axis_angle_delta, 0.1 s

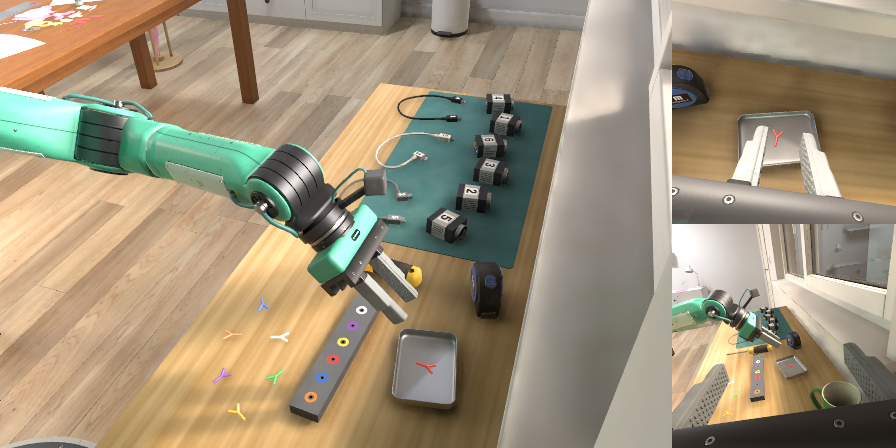R 428 -523 275, 81 58 -7, 58 -81 5, 110. L 718 -264 115, 48 -52 -70, -74 -67 -1, 31. Camera 460 -724 647, 28 74 -61, 92 -39 -5

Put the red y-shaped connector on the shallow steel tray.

right position: 0.0 0.0 0.0
left position: -0.3 0.4 0.6; rotation: -0.16 0.85 -0.51 0.1
